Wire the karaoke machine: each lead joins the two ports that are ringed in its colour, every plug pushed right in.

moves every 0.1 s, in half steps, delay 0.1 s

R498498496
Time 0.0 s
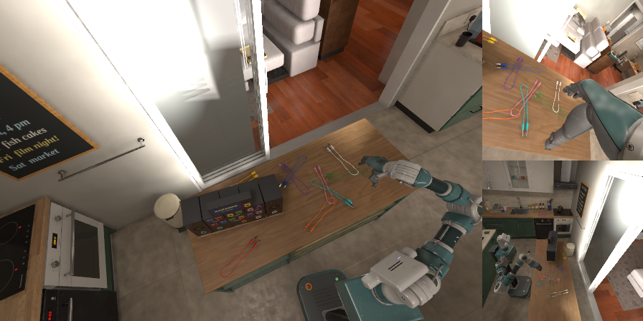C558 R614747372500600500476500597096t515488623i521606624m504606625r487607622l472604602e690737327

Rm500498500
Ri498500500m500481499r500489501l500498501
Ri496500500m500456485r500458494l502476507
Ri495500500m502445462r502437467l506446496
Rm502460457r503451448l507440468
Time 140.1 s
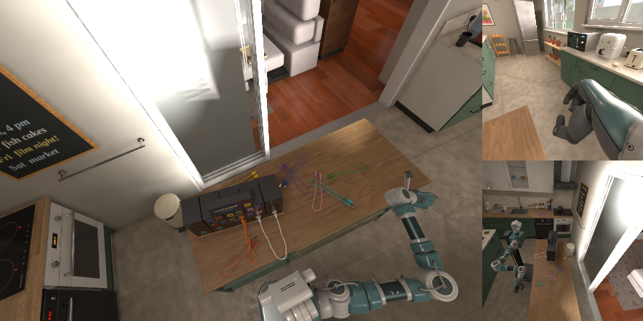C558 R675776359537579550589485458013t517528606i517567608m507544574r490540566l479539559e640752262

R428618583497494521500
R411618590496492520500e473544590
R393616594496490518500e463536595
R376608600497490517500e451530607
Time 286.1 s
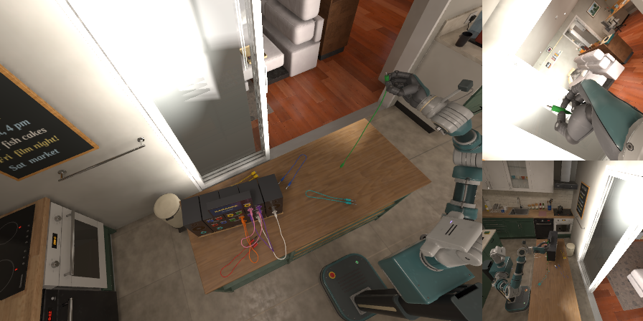C558 R604645408406496533534500594001t518535606i519555608m506545563r490543556l478542551e695710368

R496500496
R495500494
hold
hold
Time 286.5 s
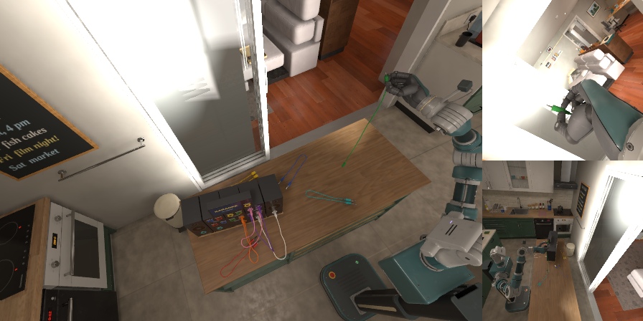C558 R604645408406496533533500594001t518534606i519555608m506545563r490543556l478542551e695710368

hold
hold
B500501500
B499504500
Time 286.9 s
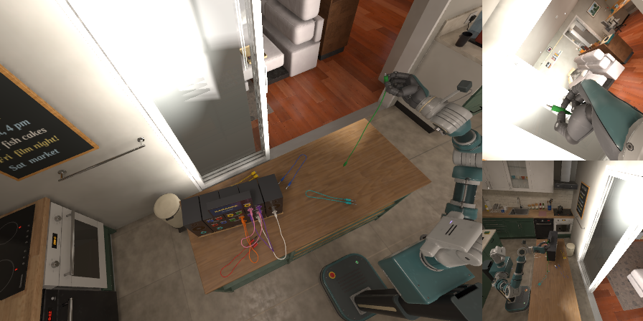C558 R604645408406496533533500594001t518534606i519555608m506545563r490543556l478542551e695709368

B498509499
B496514498
B495519498
B493524498
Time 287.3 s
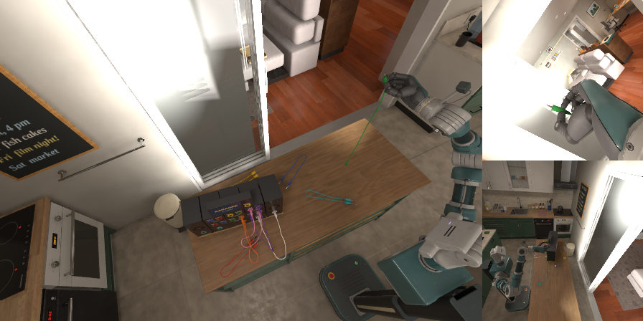C558 R602645407406496534534500594001t518534606i519555608m506545563r490543556l478542551e692709366

B492529497
B491533496
B490537496
B489541496
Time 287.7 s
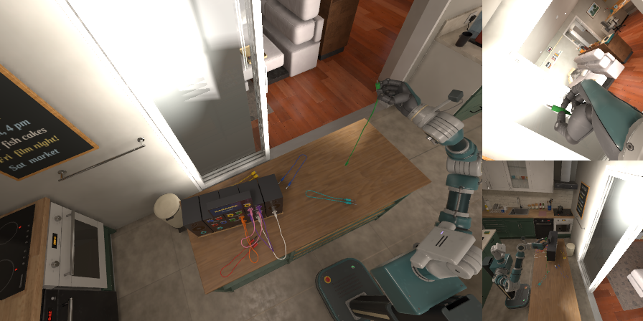C558 R594645399406496534534500594001t518534606i519555608m506545563r490543556l478542551e684709358

B488546495
B487550495
B486553495
B485556494
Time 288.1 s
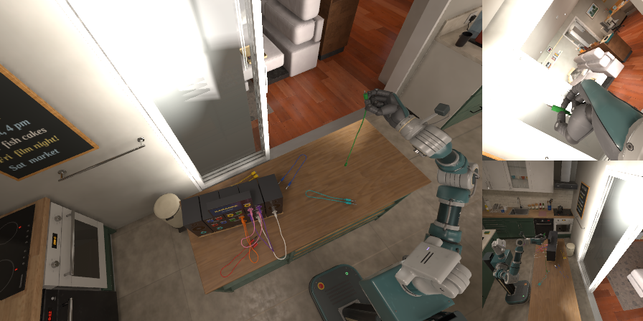C558 R581645389407496536536500593001t518534606i519555608m506545563r490543556l478542551e670709346

B484560493
B484563493
B483566494
B482568493
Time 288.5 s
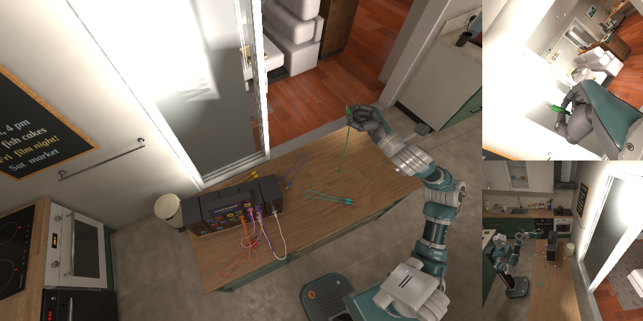C558 R563645374407496537537500593001t518534606i519555608m506545563r490543556l478542551e652709330

B481570493
B481572492
B481574492
B481575492
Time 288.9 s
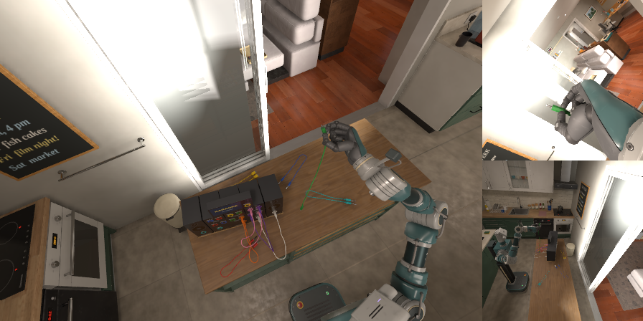C558 R542645358408496539539500592001t518534606i519555608m506545563r490543556l478542551e630709312

B480576492
B480577492
B479577492
B480577492
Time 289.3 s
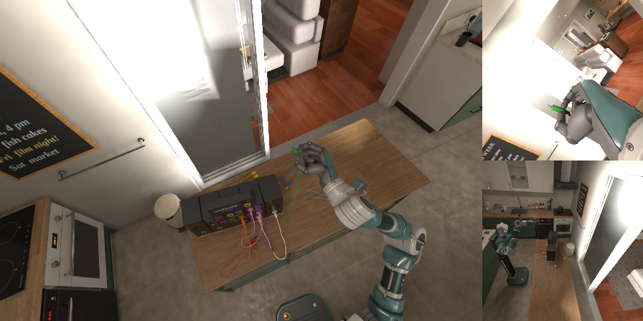C558 R518645340409496541541500591001t518534606i519555608m506545563r490543556l478542551e606709293

B480577492
B480577492
B480576492
B480574492
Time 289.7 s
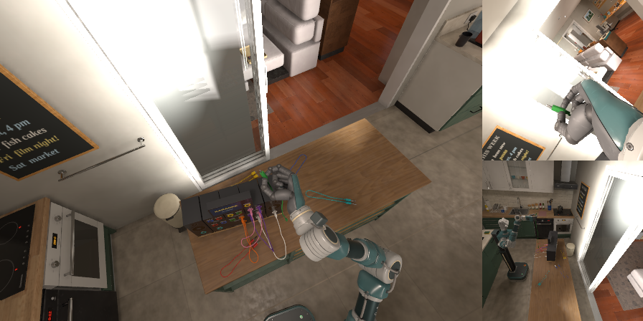C558 R494645323410496543544500590001t518534606i519555608m506545563r490543556l478542551e580709273

B481572492
B481571493
B482569493
B483567493
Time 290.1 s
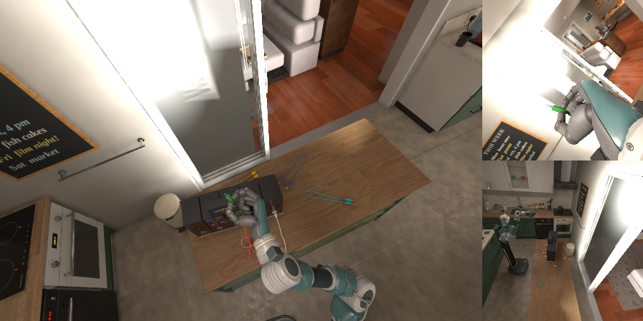C558 R471645307411496545546500589001t518534606i519555608m506545563r490543556l478542551e556710256

B483564493
B484561494
B485558494
B486554494
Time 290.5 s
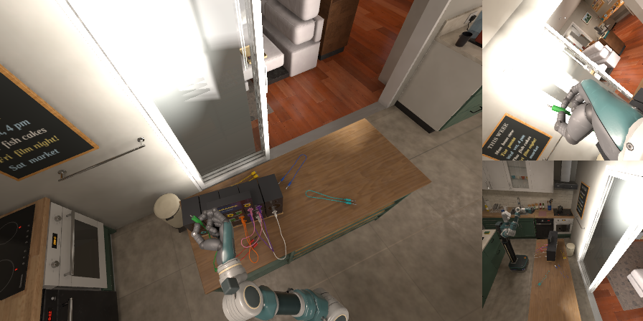C558 R450645294412496547547500588001t518534606i519555608m506545563r490543556l478542551e534710240

B486551494
B487547495
B488543496
B490539496
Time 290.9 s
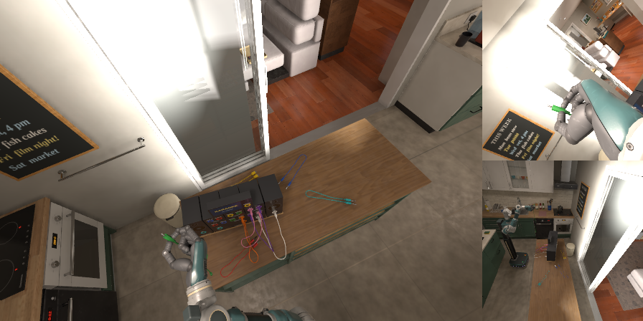C558 R433645283413496549549500587001t518534606i519555608m506545563r490543556l478542551e517710228

B491535496
B492530497
B493525498
B495521498
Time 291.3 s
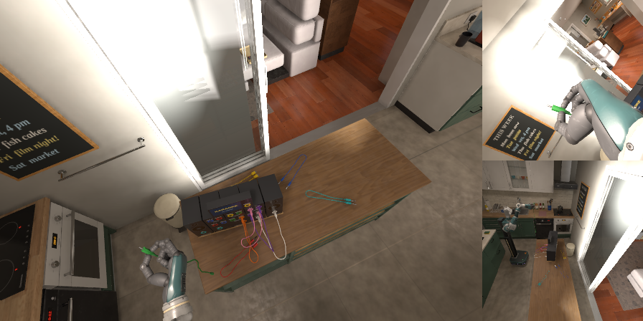C558 R421645276413496550550500587001t518534606i519555608m506545563r490543556l478542551e504710220

B496516498
B497511498
B498506499
hold
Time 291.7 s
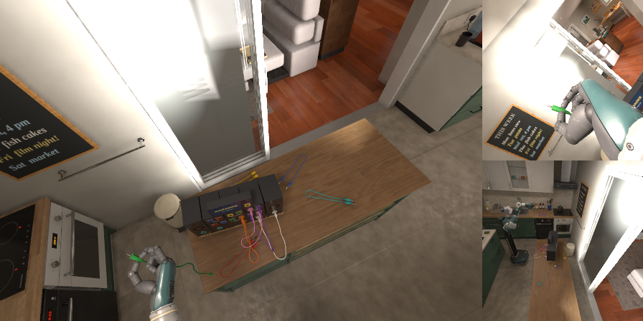C558 R415645273413496550550500587001t518534606i519555608m506545563r490543556l478542551e498710217

hold
hold
Rt500506497i502493495
hold
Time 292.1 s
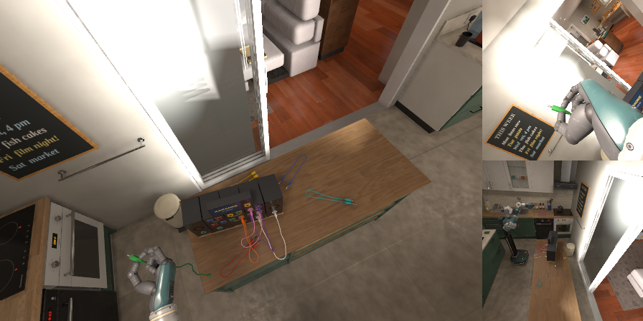C558 R416645273414496550550500587001t518534606i519555608m506545563r490543556l478542551e498710216

hold
hold
hold
hold
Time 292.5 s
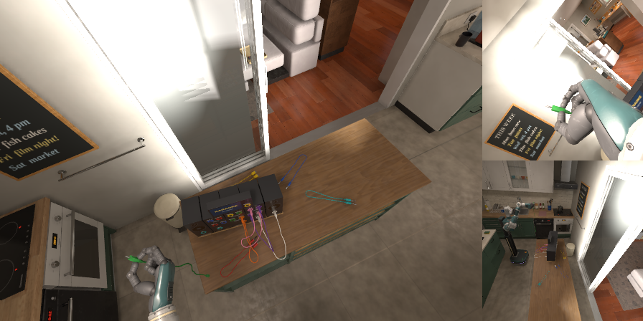C558 R415645272414496550550500587001t518534606i520556608m506545563r490543556l478542551e498709216

R497502499
R496504502
R496508509500498500500
R496512515
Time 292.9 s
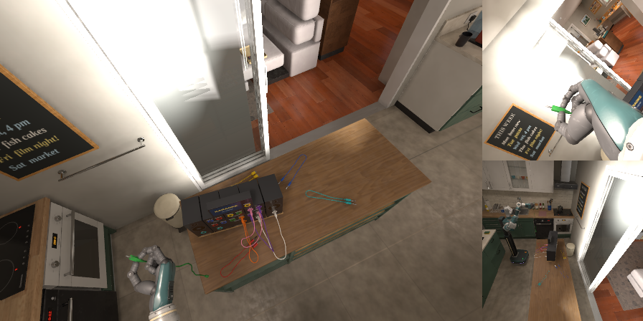C558 R415646273414496550550500587001t518534606i520556608m506545563r490543556l478542551e498710217

R498520523500498500500
R498524528500498500500
R497528533500496500500
R496532540500494500500
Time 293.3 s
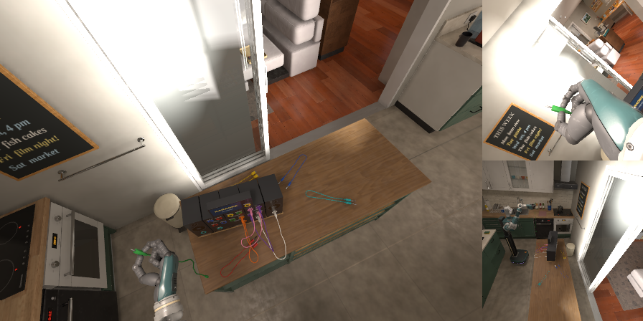C558 R415650278413496549549500587001t518534606i520556608m506545563r490543556l478542551e498713218

R497538548502494499500
R498542555502494499500
R496546558500494500500
R495548561500494500500
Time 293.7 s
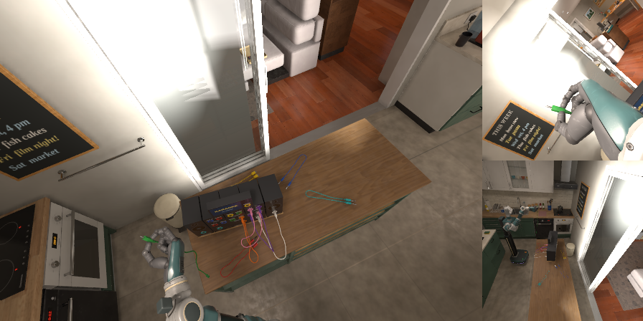C558 R415657288411496545545499589001t518534606i520556608m506545563r490543556l478542551e499719222

R496550563500494500500
R497550562500494500500
R496548558500494500500
R497544555500494500500
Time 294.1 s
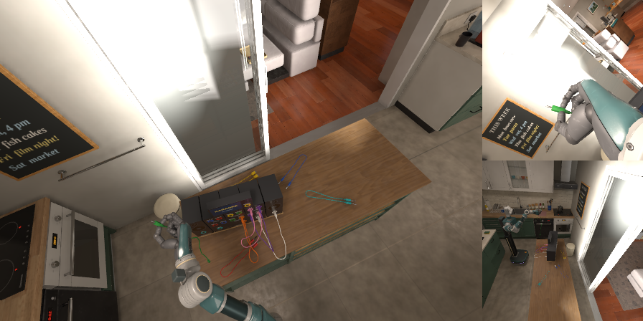C558 R414668301409496541541500591001t518534606i520556608m506545563r490543556l478542551e499726225

R496540549500494500500
R497536544500496500500
R497530535500496500500
R497524530
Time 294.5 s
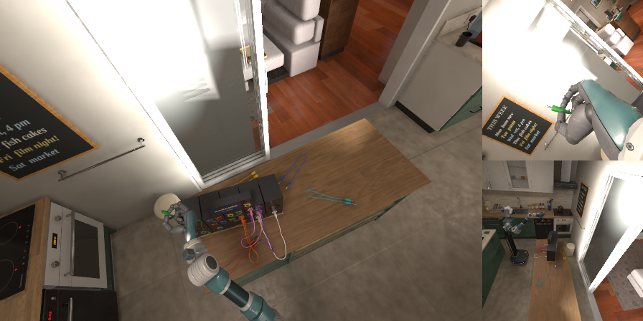C558 R414676313407496537537500593001t518534606i520556608m506545563r490543556l478542551e496731228

R496518524500498500500
R496516518500498500500
R496512511
R498506505
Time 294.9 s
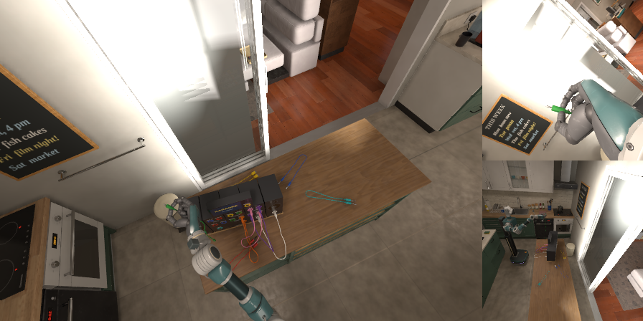C558 R413681319406496535535500594001t518534606i520556608m506545563r490543556l478542551e494733229

hold
hold
hold
hold
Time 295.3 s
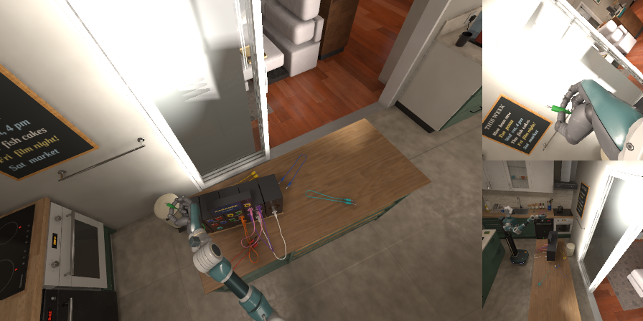C558 R413682320406496535535500594001t518534606i520556608m506545563r490543556l478542551e494734230

hold
hold
hold
hold
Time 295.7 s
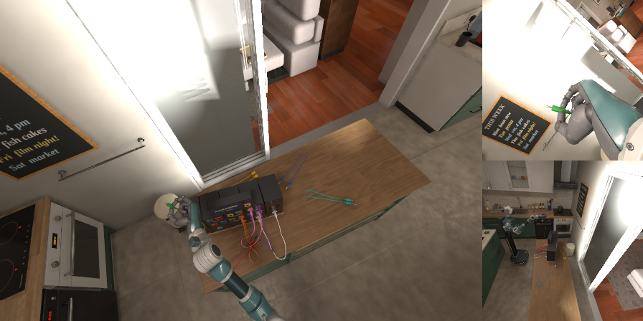C558 R413682320406496535535500594001t518534606i520556608m506545563r490543556l478542551e494734230

hold
R498512496
R496530497499500498500
R496558497496500497500
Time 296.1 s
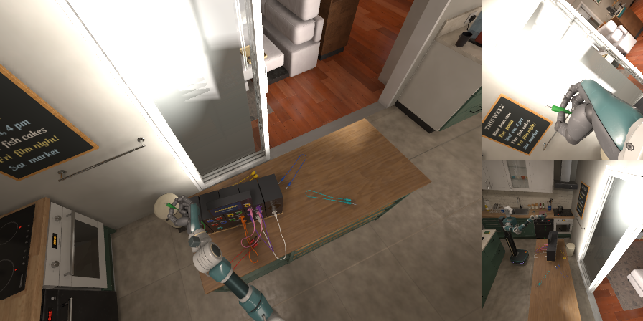C558 R413682320406496535535500594001t518534606i520556608m506545563r490543556l478542551e494734230

R495578498496500496500
R495600498495502494500
R496610497495502494500
R505610493491502491500e538544490
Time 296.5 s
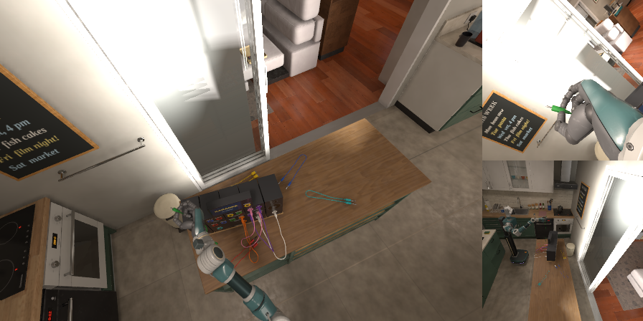C558 R413698320407499536536502593001t518534606i520556608m506545563r490543556l478542551e499742230

R519600488491500487500e540532486
R541586479491500482500t501507497e556522474
R561578474491500478500i500493496
R574568469489500474500i500492496
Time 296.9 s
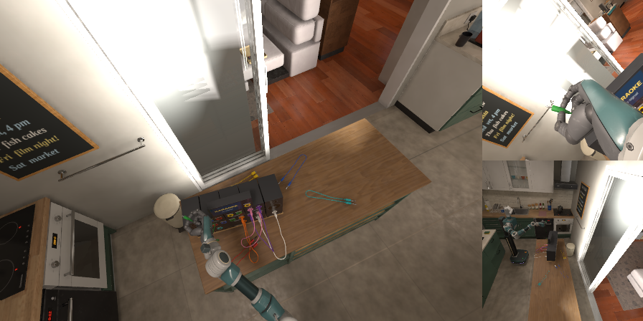C558 R417719319407509536537505593001t518534606i520556608m506545563r490543556l478542551e508749227

R578566468489500470500t502509496i501491495
R573562468489504470500t502510495i502490494
R564564472487508471500t502512494i503489493
R549564478487514473500t502513493i503488492
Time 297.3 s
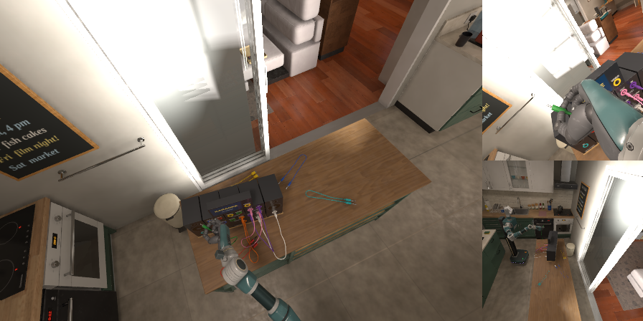C558 R434734313412529537539504592001t519534606i519555608m506545563r490543556l478542551e521750218

R534566483487520475500t501514492i503486491
R521566487488526477500
R513566491488530477500
R512564492490534476500
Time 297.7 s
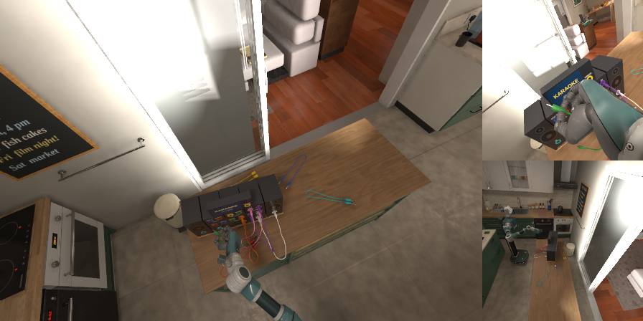C558 R443749310424548544552504585001t519535606i519555608m506545563r490543556l478542551e525751215

R512564492490534476500
R512564492489532479500
R513566494489532479500t501512494i502488492e474496520
R513566494488532477500t501508497i502492495e466500526
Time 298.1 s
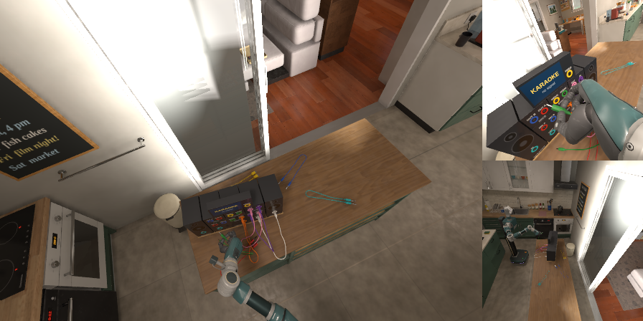C558 R446763309444562555571500571001t519535606i519555608m506545563r490543556l478542551e521752218

R511566495488534477500t501509496i502490494e461506529
R508570498488534477500t501511494i501489492e454512532
R507576505488532477500t502513492i499487491e446516534
R505578520489530479500t503512494i498489493e437518536
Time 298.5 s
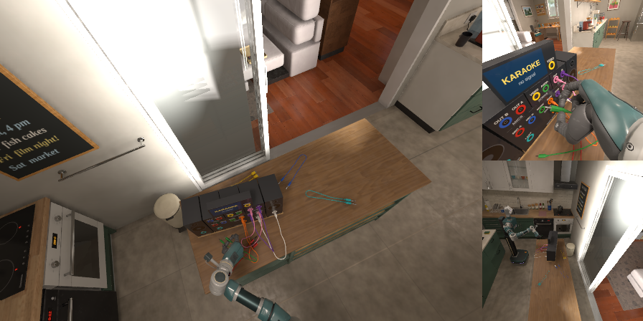C558 R450778309469574560585492553001t518534607i523555608m506545563r490543556l478542551e514753224

R501586533489530479500t501506497i501493496r500501499
R497590547489530479500i501494497
R493592553492530479500t500507497i501493496
R492584555493528481500t501509496i502492495e386520532
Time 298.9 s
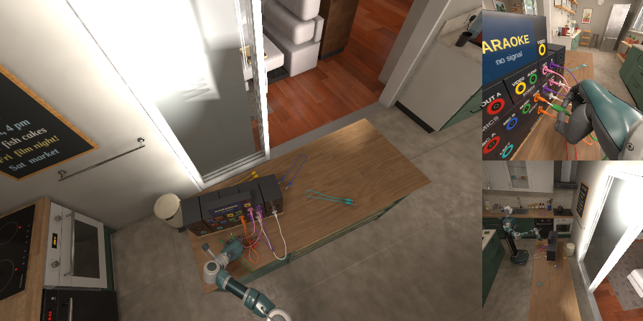C558 R452796316494581558592482535001t519534606i519555608m506545563r490543555l478542551e499757231

R492570555494522483500t501510495i502490494
R492542551496516488500t501512494i502489493
R492528542497510495500t501513493i502488492
R493510530t501514492i502486490
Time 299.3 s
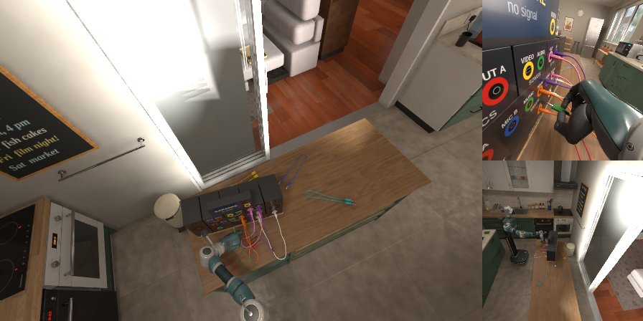C558 R451811328513584553594473521001t519535606i520555608m506545563r490544555l478542551e477762237

R494502519t502514492
Rt502512494i501488492
Rt502508497i501492495
Rt501506497i501494496
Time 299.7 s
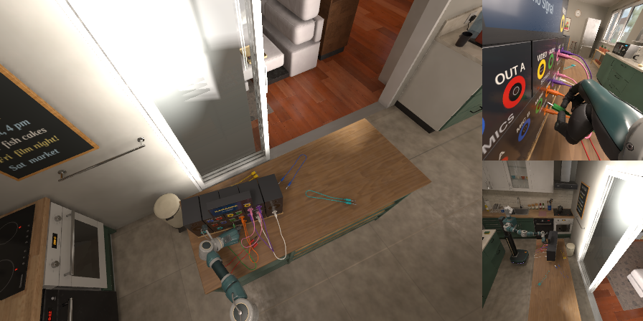C558 R450812333514584553594472519000t519535606i519555608m506545563r490544555l478542551e469764237

hold
hold
hold
R501496497
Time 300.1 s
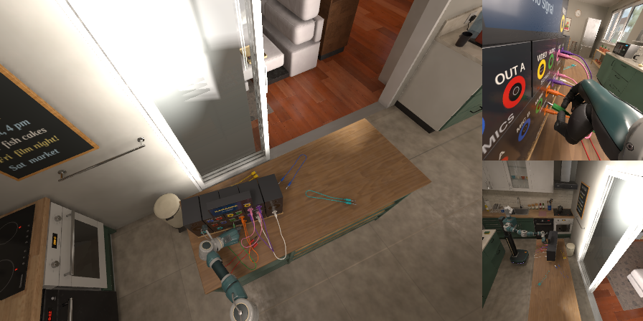C558 R450812333514584553594472519001t519535606i519555608m506545563r490544555l478542551e469764237

hold
hold
hold
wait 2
R497506499492496497500
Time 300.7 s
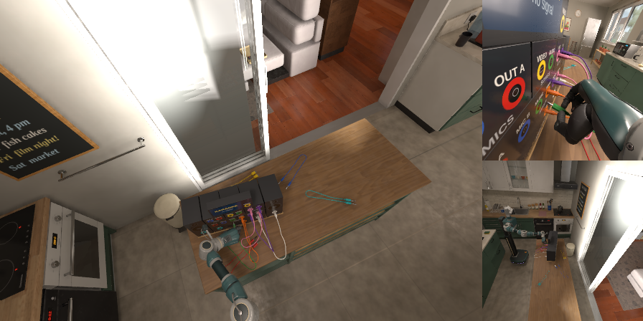C558 R450812333514584553594472519001t519535606i519555608m506545563r490544555l478542551e469764237

R495514503484494495500
R494514501487496496500
hold
hold
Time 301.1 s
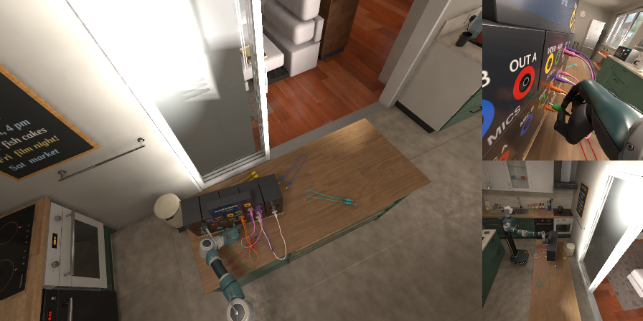C558 R449815334515587547593472524001t519535606i519555608m506545563r490544555l478542551e466765237

hold
hold
hold
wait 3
R499498498500498500500t499506498i501493496
